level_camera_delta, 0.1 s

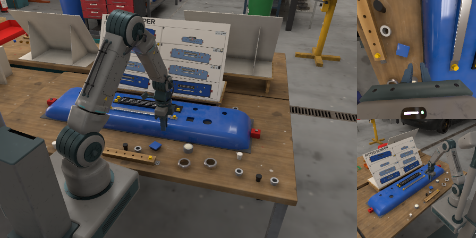R -63 796 1079, 1 100 0, 26 0 97, 20. Base. Camera 890, 0 57 82, 100 0 0

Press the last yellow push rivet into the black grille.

R478505451499500501500 B500500500
